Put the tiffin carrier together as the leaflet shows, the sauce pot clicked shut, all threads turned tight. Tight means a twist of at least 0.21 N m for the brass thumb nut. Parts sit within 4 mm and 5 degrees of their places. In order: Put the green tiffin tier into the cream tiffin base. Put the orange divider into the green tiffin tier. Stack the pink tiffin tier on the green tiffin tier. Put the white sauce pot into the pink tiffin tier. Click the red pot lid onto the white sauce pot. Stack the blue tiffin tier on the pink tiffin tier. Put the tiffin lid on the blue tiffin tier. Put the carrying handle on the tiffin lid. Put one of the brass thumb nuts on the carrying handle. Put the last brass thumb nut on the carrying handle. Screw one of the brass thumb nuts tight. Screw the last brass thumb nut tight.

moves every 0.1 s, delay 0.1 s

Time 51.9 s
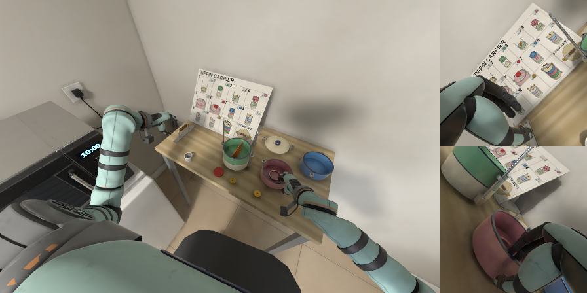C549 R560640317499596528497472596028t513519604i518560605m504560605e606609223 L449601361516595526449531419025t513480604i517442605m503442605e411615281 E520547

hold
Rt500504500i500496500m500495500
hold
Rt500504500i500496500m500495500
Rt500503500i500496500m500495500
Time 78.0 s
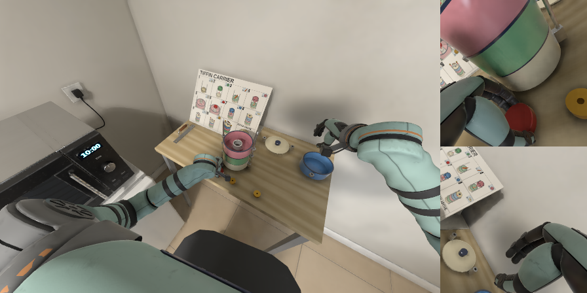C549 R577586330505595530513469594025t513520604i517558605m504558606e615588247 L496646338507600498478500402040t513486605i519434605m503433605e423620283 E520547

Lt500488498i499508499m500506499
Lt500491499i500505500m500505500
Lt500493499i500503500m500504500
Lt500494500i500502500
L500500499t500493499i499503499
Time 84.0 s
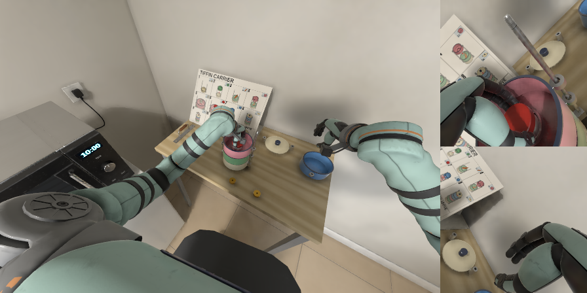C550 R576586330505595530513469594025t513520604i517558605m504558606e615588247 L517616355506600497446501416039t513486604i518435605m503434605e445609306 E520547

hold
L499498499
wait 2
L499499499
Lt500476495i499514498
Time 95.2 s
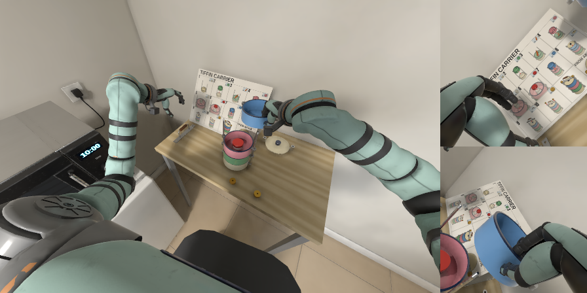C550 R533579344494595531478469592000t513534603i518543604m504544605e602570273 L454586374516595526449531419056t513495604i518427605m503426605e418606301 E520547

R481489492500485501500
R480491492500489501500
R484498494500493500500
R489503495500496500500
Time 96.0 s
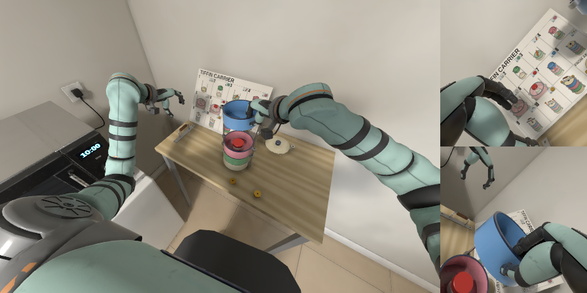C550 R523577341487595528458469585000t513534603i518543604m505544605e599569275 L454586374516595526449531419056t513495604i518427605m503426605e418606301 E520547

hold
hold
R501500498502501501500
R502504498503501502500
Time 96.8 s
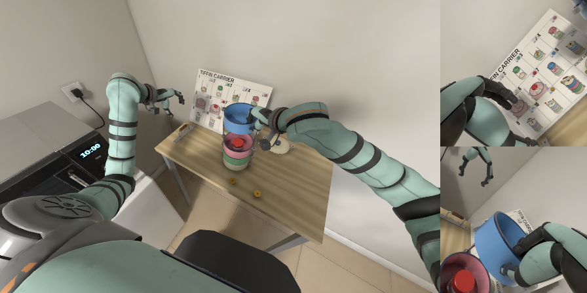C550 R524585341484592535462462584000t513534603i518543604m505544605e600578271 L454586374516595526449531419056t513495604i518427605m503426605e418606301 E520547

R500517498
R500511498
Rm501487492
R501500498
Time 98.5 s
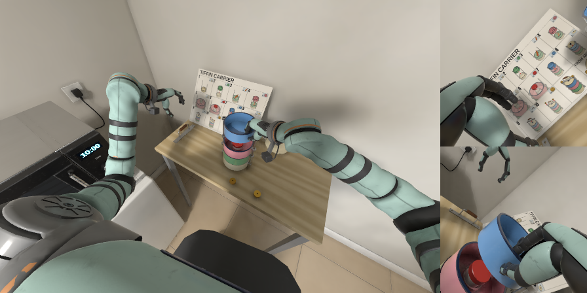C550 R524595341482593532453463580000t514534603i518543605m502543604e601582268 L454586374516595526449531419056t513495604i518427605m503426605e418606301 E520547

hold
hold
R501498498500500500500
hold
hold
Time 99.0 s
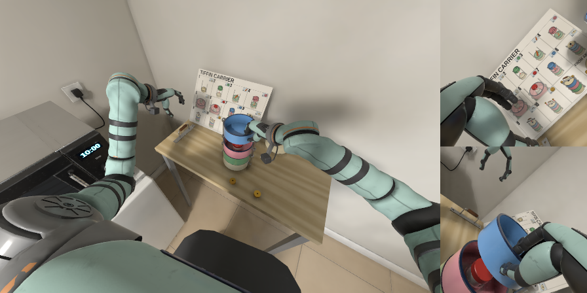C550 R524596341482593532452463580000t514534603i518543605m502543604e601583268 L454586374516595526449531419056t513495604i518427605m503426605e418606301 E520547

hold
Rt501530483
R501497498
hold
hold
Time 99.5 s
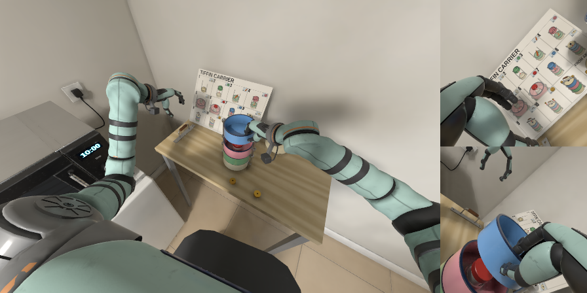C550 R524596341482593532452464580000t513534603i518543605m502543604e601583268 L454586374516595526449531419056t513495604i518427605m503426605e418606301 E520547

hold
R501502498
R501507498
R501513499
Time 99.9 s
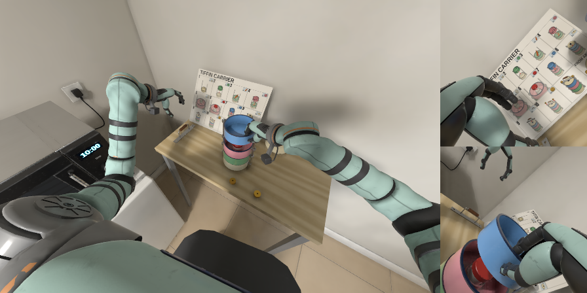C550 R524598341482593532452463580000t513534603i518543605m502543604e601584267 L454586374516595526449531419056t513495604i518427605m503426605e418606301 E520547

R501517499
R500515498
R500511498
R500507498
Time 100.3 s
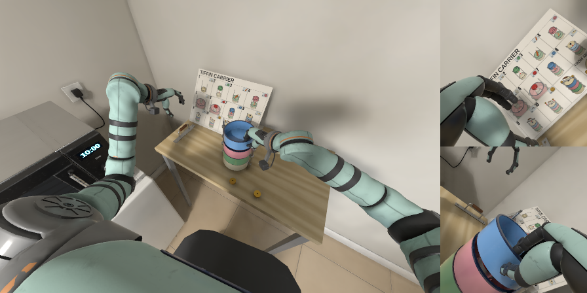C550 R524605341482593532452463580000t513534603i518543605m502543604e600588265 L454586374516595526449531419056t513495604i518427605m503426605e418606301 E520547

R501505498t500523488i499485492m502490494
Rt500508497i500495498m501497498
Rt500499500i500501500m500501500
R500499499t500498500m500501500
Rt500498500i500501500m500501500
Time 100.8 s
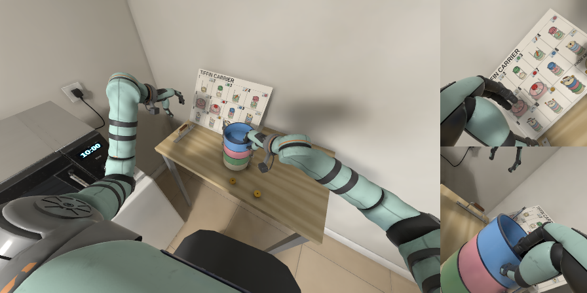C550 R524606341482593532452463580000t513533604i518545605m502545605e600589265 L454586374516595526449531419056t513495604i518427605m503426605e418606301 E520547

Rt500498500i500502500m500502500
Rt500495500i500506500m499507500
Rt500488501i500512500m500512500
Rm501510500
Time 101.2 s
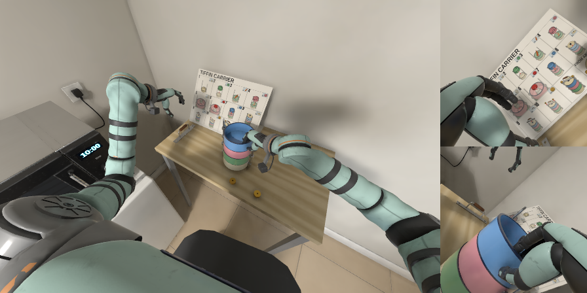C550 R524606341482593532453463580012t513527604i517551605m502551605e600589264 L454586374516595526449531419056t513495604i518427605m503426605e418606301 E520547

Rt499494500
Rt499498500m501503500
hold
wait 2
R501493499
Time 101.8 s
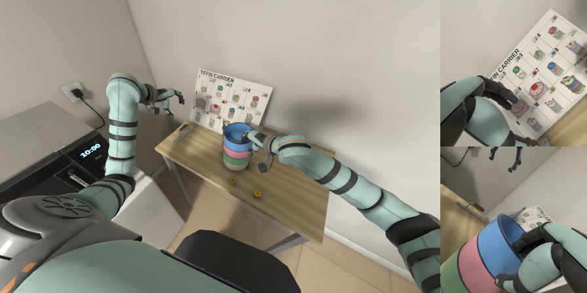C550 R524606341482593532453463580025t512520604i517558605m503558605e600589264 L454586374516595526449531419056t513495604i518427605m503426605e418606301 E520547

R501485498t500497500i500503500m500503500
R501473498t500491500i500509500m500509500
R503464499499501500500t500489500i500511500m500511500
R513465501497504500500
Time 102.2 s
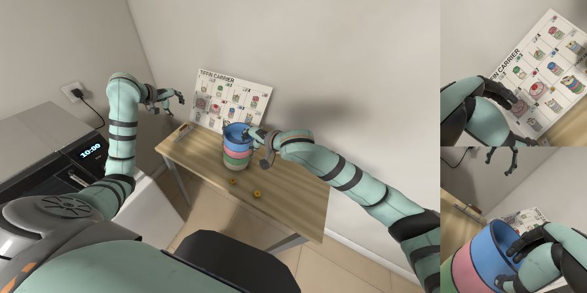C550 R524598341482593532453463580035t512516604i518563605m503564605e601583268 L454586374516595526449531419056t513495604i518427605m503426605e418606301 E520547

R524473503495507501500
R534492506494509501500
R541510511494510501500
R542517519494510501500
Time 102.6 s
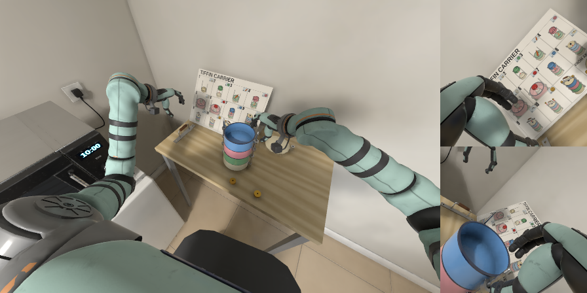C550 R536591344484595527463469587048t512509604i518569605m503570605e607577266 L454586374516595526449531419056t513495604i518427605m503426605e418606301 E520547

R539516526493510500500
R536513531493511500500
R534512534493511500500
R532512535494511500500
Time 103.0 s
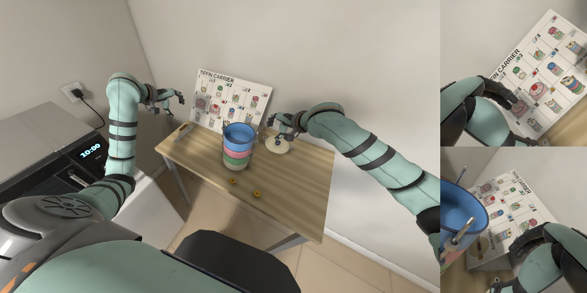C550 R552599356487597518477479595048t512509604i518569605m503570605e606575268 L454586374516595526449531419056t513495604i518427605m503426605e418606301 E520547

R531513535494511500500
R529518533494511500500
R527525530494511500500
R522533525495509500500
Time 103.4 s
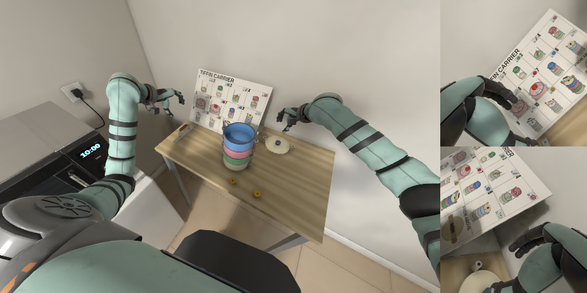C550 R566607371488599509493490599048t512509604i518569605m503570605e597573275 L454586374516595526449531419056t513495604i518427605m503426605e418606301 E520547

R516539519497506500500
R510540511499504499500
R505537505500503499500
R502527501
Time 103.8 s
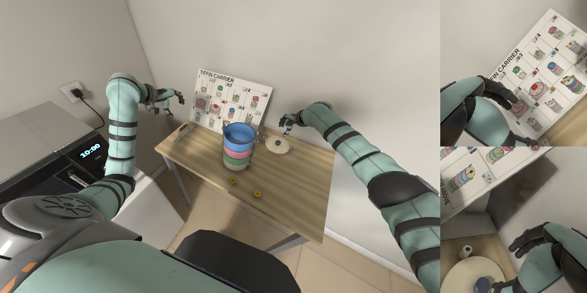C550 R572624378488599505502495600048t512509604i518569605m503570605e587576280 L454586374516595526449531419056t513495604i518427605m503426605e418606300 E520547

R501517498500501499500
R500508498
hold
hold
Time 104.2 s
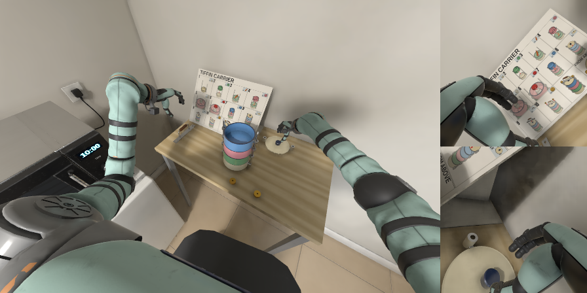C550 R573631379488599505503495600048t512509604i518569605m503570605e584578281 L454586374516595526449531419056t513495604i518427605m503426605e418606301 E520547

hold
hold
R500504497
R500511497
R500519498
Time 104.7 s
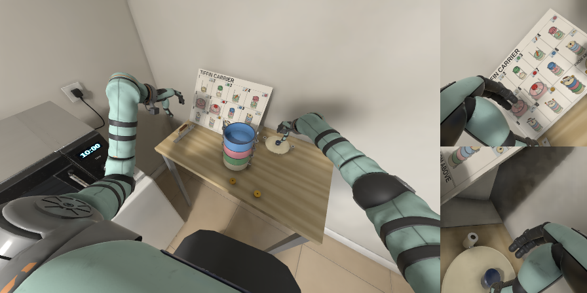C550 R573633378489599505503495600048t512509604i518569605m503570605e583579281 L454586374516595526449531419056t513495604i518427605m503426605e418606301 E520547

R500522498
R500517498
R500510498
R500504497
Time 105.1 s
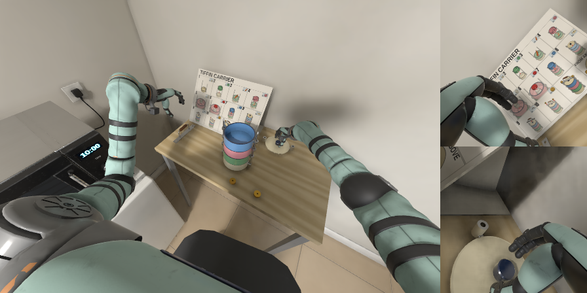C550 R573642378488599505503495600048t512509604i518569605m503570605e577580282 L454586374516595526449531419056t513495604i518427605m503426605e418606300 E520547

R500500497
hold
Rt500504500i500497500m501497500
Rt500506500i500495500m501495500
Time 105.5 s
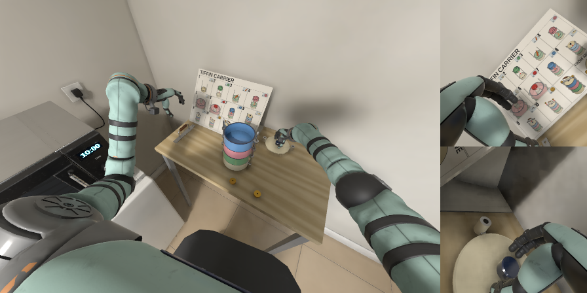C550 R573643378489599505503495600048t512509604i518569605m503570605e576580282 L454586374516595526449531419056t513495604i518427605m503426605e418606301 E520547

Rt500506500i500495500m500495500
Rt500505500i500495500m500495500
Rt500504500i500495500m500495500
Rt500504500m500495500
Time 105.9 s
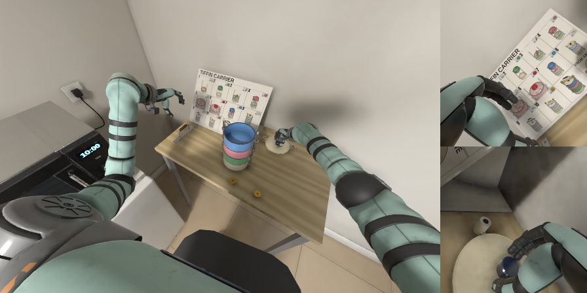C550 R573643378489599505503495600037t512515604i517564605m503565605e576580282 L454586374516595526449531419056t513495604i518427605m503426605e418606300 E520547

Rt500504500i500496500m500495500
Rt500504500i500496500m500495500
Rt500504500i500496500m500495500
Rt500504500i500496500m500495500
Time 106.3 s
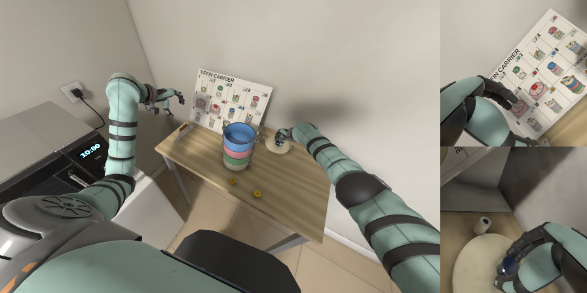C550 R573643378489599505503495600026t513520604i517558605m504558605e576580282 L454586374516595526449531419056t513495604i518427605m503426605e418606300 E520547

Rt500499500i500496500m500495500
Ri500496500m500501500
Ri500496500m500501500
Ri500495500
Rt500505499i500498499m500497499
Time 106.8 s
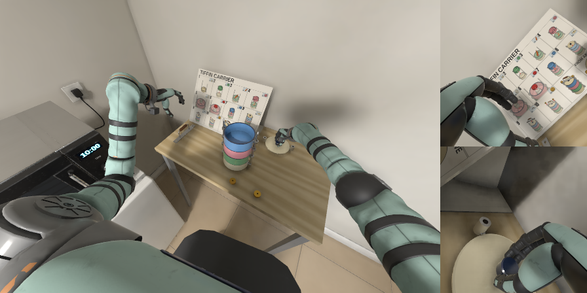C550 R573643378489599505503495600024t512519605i517554605m504556605e576580282 L454586374516595526449531419056t513495604i518427605m503426605e418606300 E520547

Rt501509499i500497499m500496499
Rt501508499i500499499
Ri500497499
Rt500507498i500496498m500497499
Rt500508498i500495498m500496499
hold
Rt501509498
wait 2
R500497496
hold
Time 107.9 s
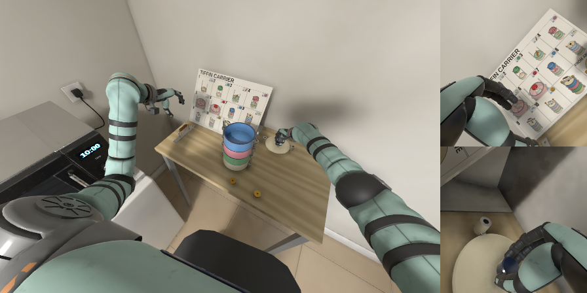C550 R572643378489599505503495600021t513521604i518553605m503554605e577580282 L454586374516595526449531419056t513495604i518427605m503426605e418606300 E520547

hold
hold
R500491498
R500483498
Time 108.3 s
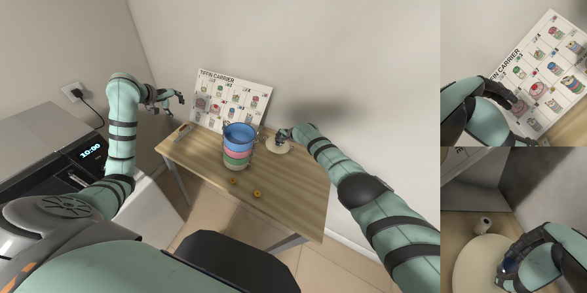C550 R572642378489599505503495600021t513521604i518553605m503554605e578580282 L454586374516595526449531419056t513495604i518427605m503426605e418606300 E520547

R500472497
R500461497
R500452496t500510498i499494499m500495498e521484498
R498446496t500511498e519479500
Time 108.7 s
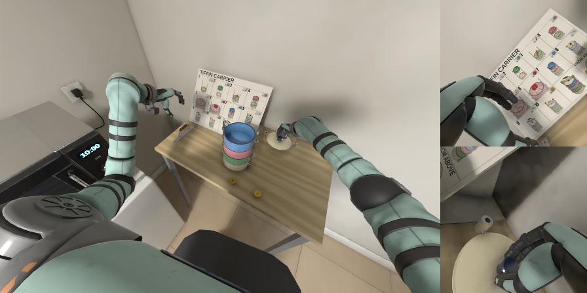C550 R572629378489599505503495600021t513521604i518553605m503554605e587577279 L454586374516595526449531419056t513495604i518427605m503426605e418606300 E520547

R495445496500501501500t500512497i499493498
R493445495i500493498
R489446494m501495498
R484448492499501500500
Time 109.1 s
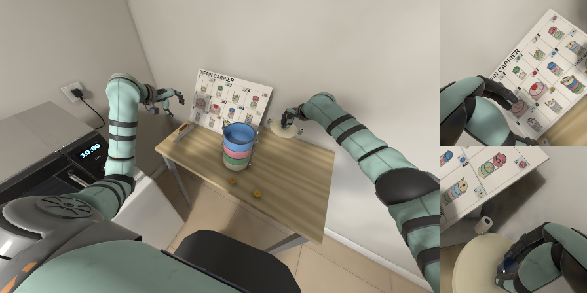C550 R570606377488599506504495600020t512521604i517553605m503554605e593568280 L454586374516595526449531419056t513495604i518427605m503426605e418606300 E520547

R475453488499502500500
R466462484500502500500
R459473481
R454481479499502500500
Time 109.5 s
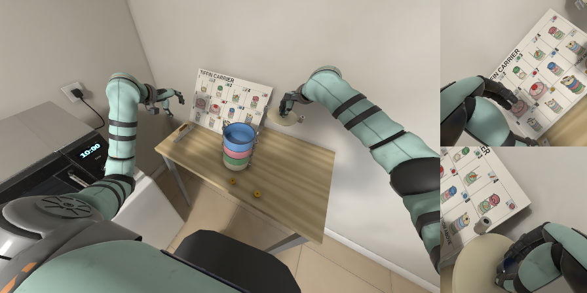C550 R558589372489599506507495600020t512521604i518553605m504554605e593562281 L454586374516595526449531419056t513495604i518427605m503426605e418606300 E520547

R452484479499502500500
R451485479499502500500e485489509
R451486478e482489510
R453486478500502500500e480489510
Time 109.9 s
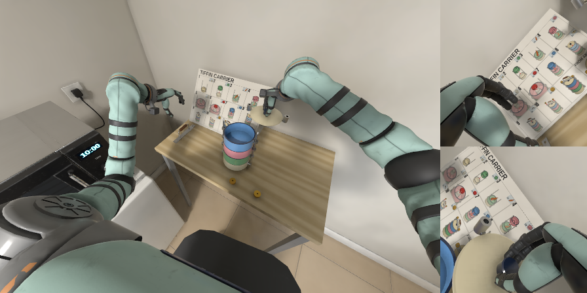C550 R537583363490599506510495599020t512521604i518553605m504554605e587558285 L454586374516595526449531419056t513495604i518427605m503426605e418606300 E520547

R456489480500502501500
R461495482499502500500
R474502487
R488506493
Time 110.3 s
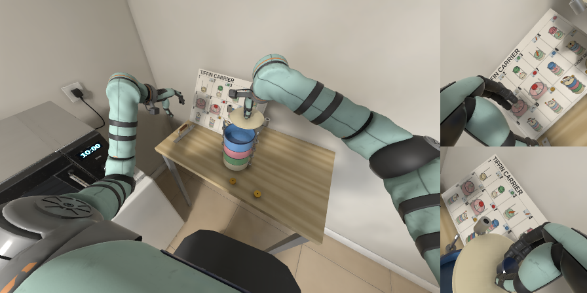C550 R518580356490599505513496599020t512521604i518553605m504554605e579555288 L454586374516595526449531419056t513495604i518427605m503426605e418606301 E520547

R497504497
hold
R501499498
hold
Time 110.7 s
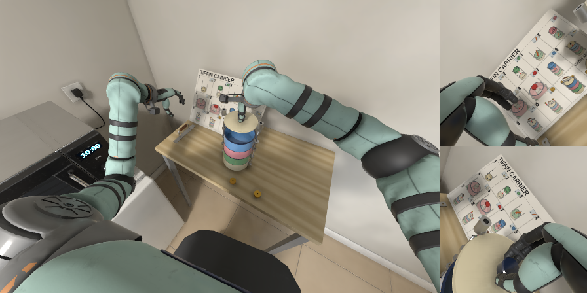C550 R516582355490599505513496599020t512521604i518553605m504554605e578556288 L455586374516595526449531419056t513495604i518427605m503426605e418606300 E520547

hold
hold
R501498499
hold
R501498499
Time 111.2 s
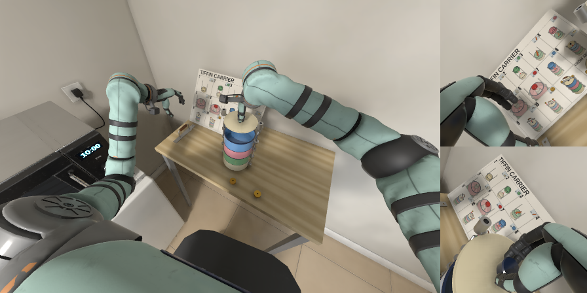C550 R516582355490599505513496599020t512521604i518553605m504554605e579556288 L454586374516595526449531419056t513495604i518427605m503426605e418606301 E520547

R501498499
hold
hold
R501499498
R500502498
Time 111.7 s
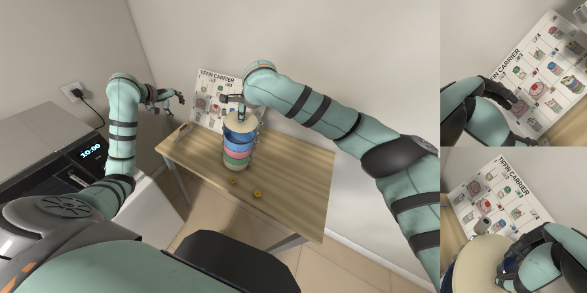C550 R516582355490599505513496599020t512521604i518553605m504554605e578556288 L454586374516595526449531419056t513495604i518427605m503426605e418606301 E520547

R500504498501501499500
R500504498t502512497m500494498
R501503498
R501503498
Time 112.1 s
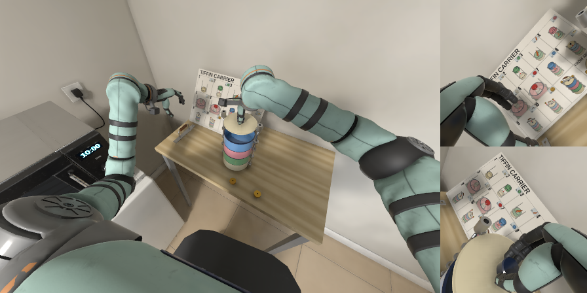C550 R516585355491599506514495599020t513521604i518553605m504554605e578557288 L454586374516595526449531419056t513495604i518427605m503426605e418606301 E520547

R501503498
R501504498
R501504499
R500504499
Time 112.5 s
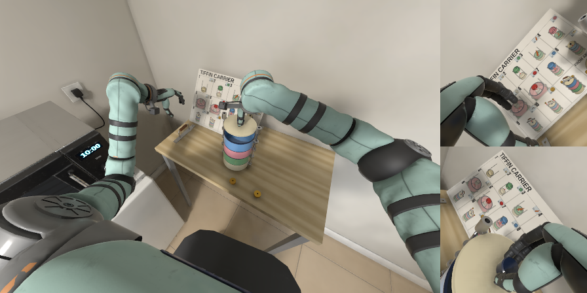C550 R516587355491599506514495599020t513521604i518553605m504554605e578559288 L454586374516595526449531419056t513495604i518427605m503426605e418606301 E520547

R500504498
R501503498
R501503498
R501504498
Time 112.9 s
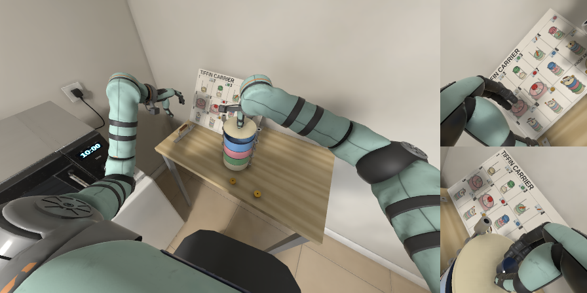C550 R516590355491599506514495599020t513521604i518553605m504554605e578560288 L454586374516595526449531419056t513495604i518427605m503426605e418606300 E520547

R500504498
R500504498
R501504498
R501503498
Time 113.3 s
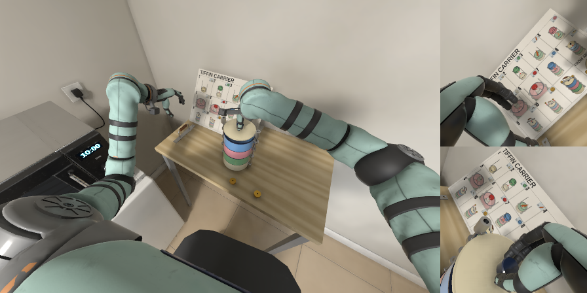C550 R516592355491599506514495599020t513521604i518553605m504554605e578562287 L454586374516595526449531419056t513495604i518427605m503426605e418606300 E520547

R501503498
R500504498
R500504498
R501503499
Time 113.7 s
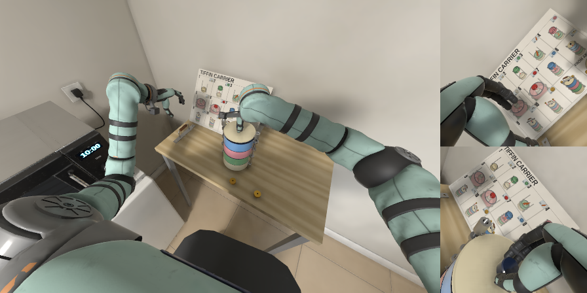C550 R516595355491599506514495599020t513521604i518553605m504554605e578563287 L454586374516595526449531419056t513495604i518427605m503426605e418606300 E520547

R501503499
R501504498
hold
R501498498t500512497i499494498m500494497
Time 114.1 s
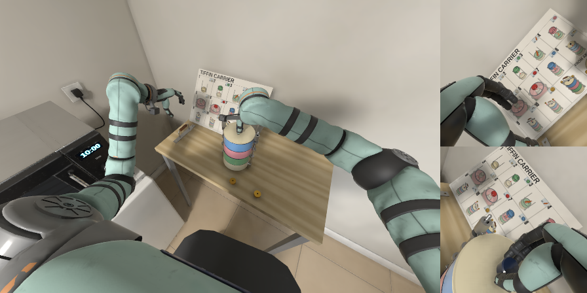C550 R516597355491599506514495599020t513521604i518553605m503554605e579564287 L454586374516595526449531419056t513495604i518427605m503426605e418606301 E520547

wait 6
Rt500506499i500497499m500497499
Rt500499500i500501500m500501500
hold
Rt500498500i500502500m500502500
Rt500498500i500502500m500502500
Rt500497500i500503500m500503500
Rt500492500i500509500m500509500
Rt500493500i500509500
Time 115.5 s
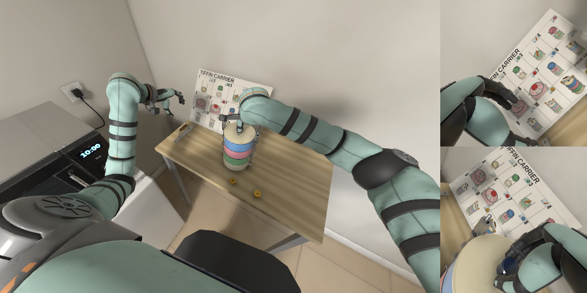C550 R516597355491599506514495599027t513517604i517557605m503558605e579564287 L455586374516595526449531419056t513495604i518427605m503426605e418606301 E520547

Rt500495500
hold
Rt500501500
Rt500501500 Lt500498500i500501500
R500495498 L500494499500499500500t500494500i500506500m500505500
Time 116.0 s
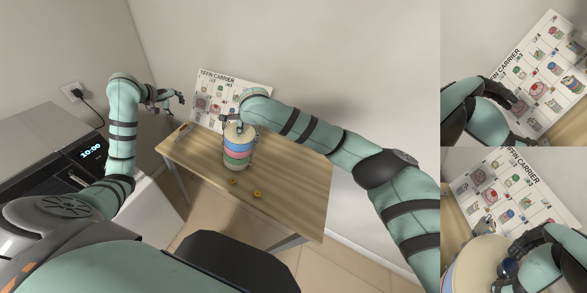C550 R516597355491599506514495599041t512512604i517565605m503565605e579564287 L454586374516595526449531419056t513495604i518427605m503426605e418606301 E520547

R500490498 L500488500500497500500
R503481498 L500489503500493499500t500495500i500505500m500505500
R508471496 L499493507500489498500t500495500i500505500m500505500
R520472490502500499500 L498497509500485498500m500505500
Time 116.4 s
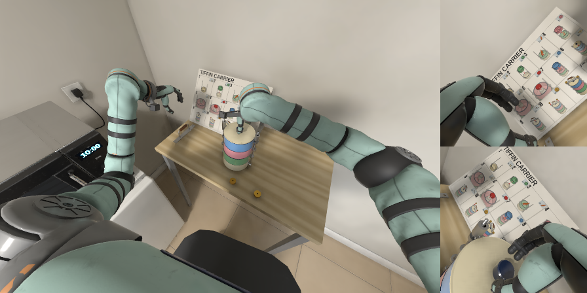C550 R517591355491599506514495599040t512513604i517565605m503565605e580560287 L454583376516595527456531416045t513490604i518433605m503431605e419604303 E520547

R535480484504501497500 L498501509500483498500t499500500i499500500m500501500
R544488480505501497500 L499504509500482498500t500494500i499504500m500502500e515506500
R546494479505500497500 L499506510500482498500t500498500i500501500e517507500
R546496479505500497500 L498508512500482498500t501494499i500504499m500503499
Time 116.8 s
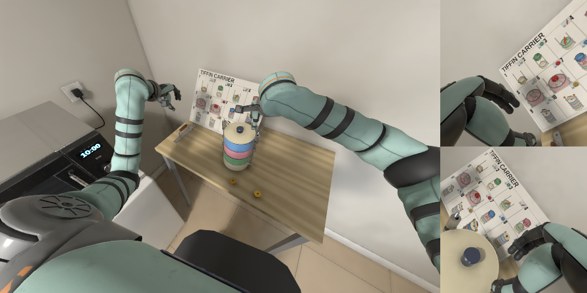C550 R530584350494599512514489598040t512513604i517565605m503565605e592559283 L453584380512595529477531408040t513487604i518435605m503434605e423606303 E520547

R546497479505501497500 L497509513500482498500t500501500i500499500m500501500
R545497479505501497500 L496509513501482498500t500501500
R545497479505500497500 L496509513501482498500
R546497479505500497500 L497509513500482498500
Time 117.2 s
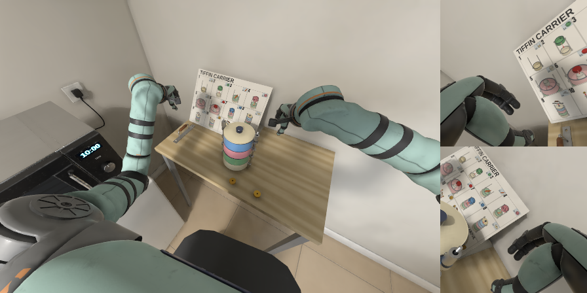C550 R552582340499598521514479597040t512513604i517565605m503565605e612561266 L451589387507594532507532405036t513484604i517436605m503436605e429608304 E520547

R547498479505501497500 L497508513500481498500
R543501481504501497500 L498508513500481498500
R538505483504500497500 L497508513500482498500
R527508488503500498500 L496510513500482498500
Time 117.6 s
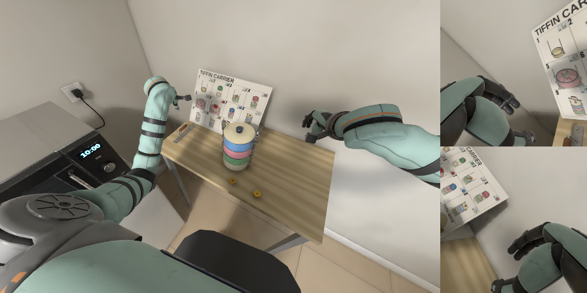C550 R571582333503596529514471595040t512513604i517565605m503565605e624562248 L449593394501595532534530411036t513485604i517436605m503436605e436607307 E520547

R513509493 L496512512500482498500
R504507497 L497516511500482498500
L497518511500482498500
L497526509500482498500e511497503
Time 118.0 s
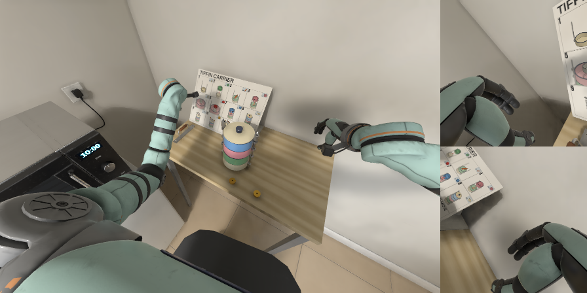C550 R577586330504595530513469594040t512513604i517565605m503565605e626564244 L448600399496595532558528423036t513485604i517436605m503436605e443605309 E520547

L498534508500482497500e509499501
L498540505500483498500e510500500
L499542502500485498500e509501499
L500534501500489498500
